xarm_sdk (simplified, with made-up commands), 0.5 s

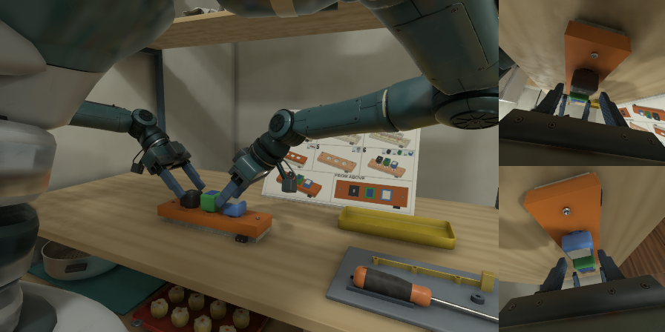R 473 -39 78, 13 63 -76, -98 21 0, 58. L 496 66 82, -15 -69 -71, 98 -21 0, 66. Base. Camera -140 -244 281, 95 25 -20, 25 -97 1
right.set_servo_cartesian([473.4, -38.8, 77.6, 179.8, 40.1, -102.2])
right.set_gripper_position(449)
left.set_servo_cartesian([495.7, 65.8, 82.3, -179.6, 44.9, 77.9])
left.set_gripper_position(512)
base.move(0.0, 0.0, 0.0)

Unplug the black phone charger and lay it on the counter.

right.set_servo_cartesian([472.8, -39.2, 45.5, 179.9, 40.1, -102.2])
left.set_servo_cartesian([495.2, 65.3, 65.1, -180.2, 44.6, 77.5])
left.set_gripper_position(203)
base.move(-0.2, -0.1, 0.0)
